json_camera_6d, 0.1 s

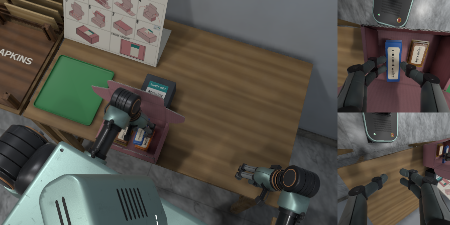R 246 207 1095, -37 14 92, -79 -56 -24, 26, tips 0 -22 145, 12 21 146, -12 21 147. L -100 62 1234, 11 40 91, -95 -24 22, 29, tips 0 22 144, 12 -24 146, -12 -23 146. Base. Camera 1279, 0 -36 -93
{"right": {"position": [0.246, 0.207, 1.095], "rotation": [-0.480, 0.819, -0.315, -0.795, -0.558, -0.239], "gripper": 0.026, "thumb": [0.000, -0.022, 0.145], "index": [0.012, 0.021, 0.146], "middle": [-0.012, 0.021, 0.147]}, "left": {"position": [-0.100, 0.062, 1.234], "rotation": [-0.307, 0.885, -0.351, -0.945, -0.241, 0.220], "gripper": 0.029, "thumb": [0.000, 0.022, 0.144], "index": [0.012, -0.024, 0.146], "middle": [-0.012, -0.023, 0.146]}, "base": [0.000, 0.000, 0.000]}

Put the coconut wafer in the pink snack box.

{"right": {"position": [0.246, 0.207, 1.095], "rotation": [-0.480, 0.819, -0.314, -0.795, -0.558, -0.238], "gripper": 0.026, "thumb": [0.000, -0.022, 0.145], "index": [0.012, 0.021, 0.147], "middle": [-0.012, 0.021, 0.147]}, "left": {"position": [-0.092, 0.078, 1.269], "rotation": [-0.340, 0.876, -0.343, -0.938, -0.288, 0.195], "gripper": 0.014, "thumb": [0.000, 0.011, 0.141], "index": [0.012, -0.015, 0.144], "middle": [-0.012, -0.015, 0.144]}, "base": [0.000, 0.000, 0.000]}
